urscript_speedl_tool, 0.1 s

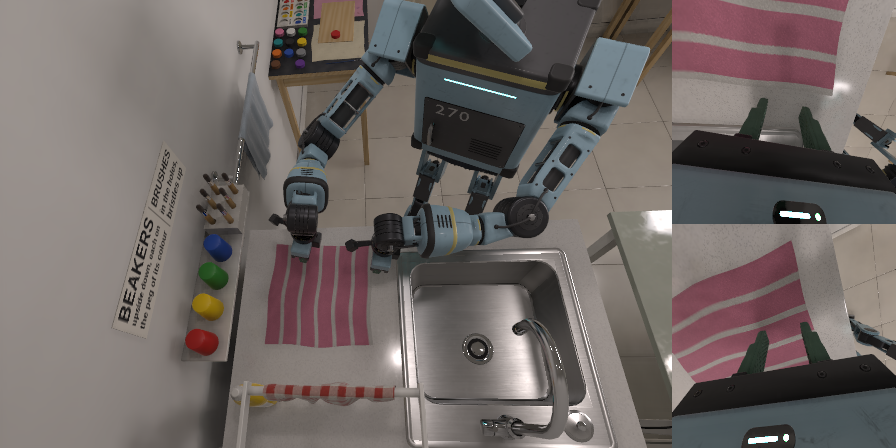R -200 998 419, -15 99 1, 19 2 98, 45. L 7 1010 383, -13 99 3, 17 -1 98, 45. Base. Camera 1975, -10 89 45, 99 11 0

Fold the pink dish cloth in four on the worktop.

speedl(in_tool([0.000, 0.000, 0.000, 0.00, 0.00, 0.00]), a=5) # right
rq_move(150) # right
speedl(in_tool([0.000, 0.000, 0.000, 0.00, 0.00, 0.00]), a=5) # left
rq_move(151) # left
set_base([0.026, -0.016, 0.04])
